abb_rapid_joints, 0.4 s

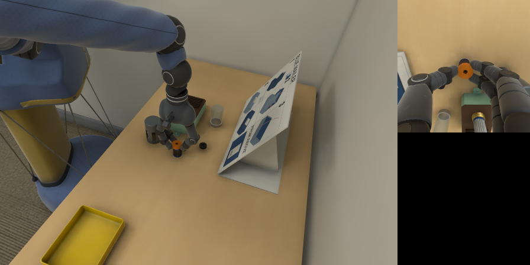R joints -20 122 12 125 -64 18 -11, 556 -511 54, 0 0 -100, -86 51 0, 21, tips 0 -22 176, 15 22 178, -15 21 177. Torso joints 499. Base. Camera 524 -1115 686, 12 71 -69, 99 -12 5
MoveAbsJ [-19.7,121.6,12.3,125.1,-64.3,17.8,-11.2], vmax, fine, tool0;
g_MoveTo 20.7;
Set_thumb [0.0,-21.7,176.0];
Set_index [15.2,21.9,177.6];
Set_middle [-15.2,21.1,177.5];
Set_torso [498.6];
Set_base [0.0,0.0,0.0];

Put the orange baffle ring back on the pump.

MoveAbsJ [-16.6,125.8,16.2,125.2,-66.0,24.7,-8.5], vmax, fine, tool0;
g_MoveTo 6.0;
Set_thumb [0.0,-11.5,172.5];
Set_index [15.2,13.8,175.0];
Set_middle [-15.2,13.4,175.0];
Set_base [0.1,0.1,0.0];
